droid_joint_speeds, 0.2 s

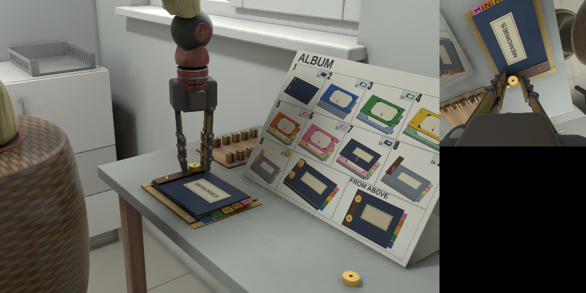R joints 6 7 46 105 1 21 107, 456 -40 45, 0 0 -100, -92 40 0, 34. Torso joints 201. Base. Camera -108 -814 452, 59 72 -37, 77 -63 0

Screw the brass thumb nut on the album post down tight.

[-0.01, 0.00, -0.01, 0.00, -0.02, 0.02, -1.92, 0.74, 0.000, 0.000, 0.000, 0.00]
